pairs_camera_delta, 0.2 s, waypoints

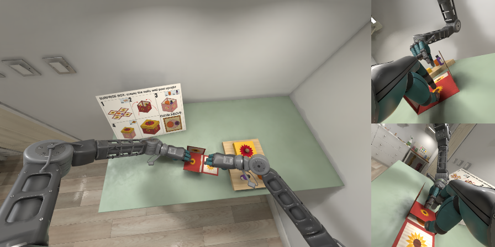R 123 209 630, -39 35 85, -90 -34 -27, 18, tips 15 24 124, 15 70 125, 6 43 74, -10 40 66. L 12 208 696, 61 49 62, -77 17 61, 0, tips 16 -37 123, 16 -61 126, 6 -43 74, -10 -41 66. Base. Head 0 62. Camera 734, 0 -47 -88

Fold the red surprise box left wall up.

R: position x=+38 y=+24 z=+28 rotation rx=-1.5 ry=+6.2 rz=-3.3 grip=+1 thumb thumb_x=+0 thumb_y=+0 thumb_z=+0 index index_x=-1 index_y=+0 index_z=+0 middle middle_x=+0 middle_y=+0 middle_z=+0 ring ring_x=+0 ring_y=+0 ring_z=-1 | L: position x=-1 y=+6 z=+6 rotation rx=+0.1 ry=-0.3 rz=+0.1 grip=+23 thumb thumb_x=-2 thumb_y=+24 thumb_z=+4 index index_x=+0 index_y=+0 index_z=+0 middle middle_x=+0 middle_y=+0 middle_z=+0 ring ring_x=+0 ring_y=+0 ring_z=+0 | base forward=+0 left=+0 turn_left=+0.0 | head pan=+0.2 tilt=-0.1
